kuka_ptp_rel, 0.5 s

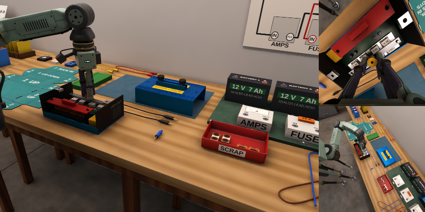R joints -65 99 67 128 68 102 150, 571 -5 875, 0 0 -100, 61 79 0, 23. Torso joints 543. Base. Camera 9 -541 1209, 80 39 -45, 45 -89 3

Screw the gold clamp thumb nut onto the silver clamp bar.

PTP_REL {A1 -0.14, A2 -0.11, A3 -0.09, A4 0.20, A5 0.12, A6 -0.10, A7 0.82}
GRIP(33.0)
